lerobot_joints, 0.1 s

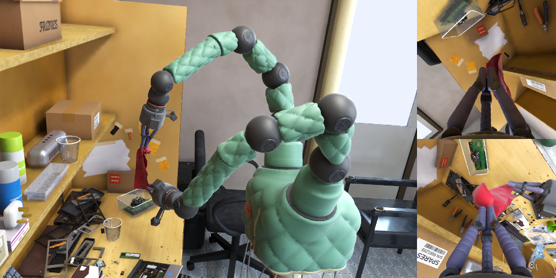R joints -14 13 28 86 -39 54 -29, 564 -151 347, 22 -15 -97, -87 42 -26, 4. L joints -1 16 86 54 104 51 -162, 541 -108 194, 42 -88 -21, 90 43 0, 3. Torso joints 317. Camera 593 1061 829, -20 -92 -35, -98 18 8
{"right_j1.pos": -13.7, "right_j2.pos": 12.7, "right_j3.pos": 27.6, "right_j4.pos": 86.4, "right_j5.pos": -39.1, "right_j6.pos": 53.6, "right_j7.pos": -28.6, "right_grip.pos": 4, "left_j1.pos": -1.1, "left_j2.pos": 16.3, "left_j3.pos": 85.7, "left_j4.pos": 53.6, "left_j5.pos": 104.4, "left_j6.pos": 50.8, "left_j7.pos": -162.5, "left_grip.pos": 3, "t1.pos": 317.4}

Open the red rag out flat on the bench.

{"right_j1.pos": -12.7, "right_j2.pos": 11.0, "right_j3.pos": 28.2, "right_j4.pos": 88.0, "right_j5.pos": -38.1, "right_j6.pos": 50.9, "right_j7.pos": -29.3, "right_grip.pos": 6, "left_j1.pos": -1.1, "left_j2.pos": 15.1, "left_j3.pos": 84.1, "left_j4.pos": 54.8, "left_j5.pos": 100.9, "left_j6.pos": 48.9, "left_j7.pos": -160.9, "left_grip.pos": 0, "t1.pos": 317.4}
